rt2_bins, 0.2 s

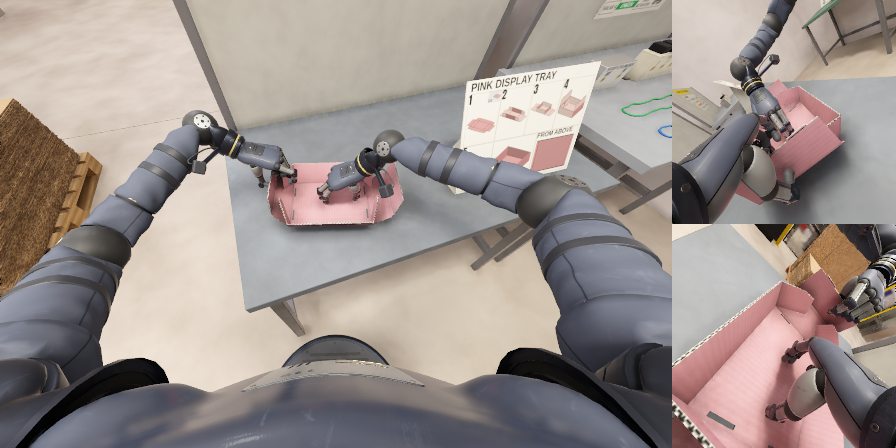R 555 -25 17, 16 2 -99, -6 100 1, 72, tips 14 3 125, 21 88 125, 6 93 125, -10 41 64, -21 40 58. L 552 135 81, -2 -28 -96, 11 95 -28, 29, tips 17 -16 107, 16 -76 107, 6 -44 75, -10 -40 66, -21 -39 60. Base. Camera 114 -1 554, 55 -1 -84, -2 -100 0

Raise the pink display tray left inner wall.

0 128 128 128 128 128 128 50 128 128 128 128 128 128 128 128 128 128 128 128 128 128 128 128 109 137 115 130 127 184 128 128 128 128 128 128 128 128 128 128 128 128 128 128 128 128 128 128
